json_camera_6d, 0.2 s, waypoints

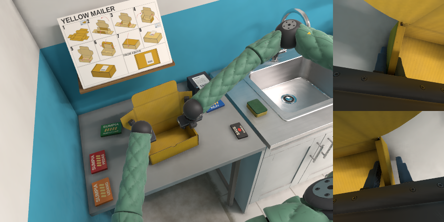R 103 71 1210, -5 38 93, 91 -36 19, 32. L -109 168 1172, -4 41 91, 91 -36 20, 9. Base. Camera 956, -12 -69 -71
{"right": {"position": [0.103, 0.071, 1.210], "rotation": [-0.408, -0.853, 0.325, 0.912, -0.362, 0.194], "gripper": 0.032}, "left": {"position": [-0.109, 0.168, 1.172], "rotation": [-0.407, -0.838, 0.363, 0.913, -0.357, 0.200], "gripper": 0.009}, "base": [0.000, 0.000, 0.000]}

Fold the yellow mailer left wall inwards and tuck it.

{"right": {"position": [0.101, 0.071, 1.212], "rotation": [-0.408, -0.853, 0.326, 0.912, -0.363, 0.193], "gripper": 0.032}, "left": {"position": [-0.112, 0.167, 1.176], "rotation": [-0.408, -0.850, 0.333, 0.912, -0.361, 0.196], "gripper": 0.032}, "base": [0.000, 0.000, 0.000]}
